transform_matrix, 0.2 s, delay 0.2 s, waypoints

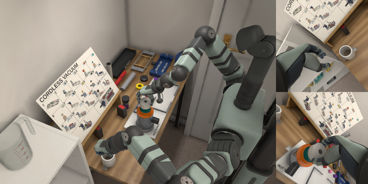R 472 9 208, 0 -1 -100, 100 0 0, 51, tips 13 9 105, 20 72 105, 5 72 105, -8 36 47. L 512 341 201, -1 -1 -100, -100 0 1, 26, tips 13 -20 105, 20 -58 106, 6 -58 105, -9 -34 55. Base. Camera 174 751 1092, 29 -64 -71, -91 -41 0
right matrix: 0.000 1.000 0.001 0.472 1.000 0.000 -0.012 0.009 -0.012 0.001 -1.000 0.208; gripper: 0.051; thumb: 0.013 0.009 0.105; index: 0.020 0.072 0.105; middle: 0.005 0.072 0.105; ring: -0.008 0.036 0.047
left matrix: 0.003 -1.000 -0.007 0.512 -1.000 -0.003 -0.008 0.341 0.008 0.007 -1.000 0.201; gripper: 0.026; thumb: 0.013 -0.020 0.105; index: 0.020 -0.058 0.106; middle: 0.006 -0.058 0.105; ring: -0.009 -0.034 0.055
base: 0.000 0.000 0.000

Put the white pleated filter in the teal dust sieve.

right matrix: 0.000 1.000 -0.017 0.471 1.000 -0.001 -0.012 0.011 -0.012 -0.017 -1.000 0.205; gripper: 0.037; thumb: 0.014 0.028 0.102; index: 0.019 0.062 0.104; middle: 0.005 0.062 0.103; ring: -0.008 0.035 0.048
left matrix: 0.004 -1.000 -0.005 0.512 -1.000 -0.004 0.007 0.341 -0.007 0.005 -1.000 0.200
base: 0.000 0.000 -0.001
